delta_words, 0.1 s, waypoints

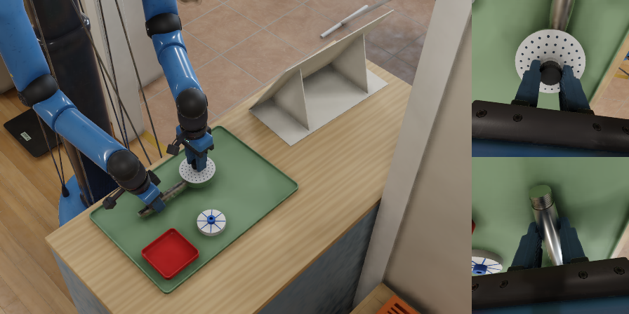R -227 1355 1009, 22 95 22, -69 0 72, 27. L -119 1310 1112, 0 100 0, -70 0 71, 28. Base. Camera 1379, -1 76 65, 100 1 0

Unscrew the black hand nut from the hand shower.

R right 0 tipaway 0 close 27 L right 0 tipaway 1 ccw 41 close 28 B500500500
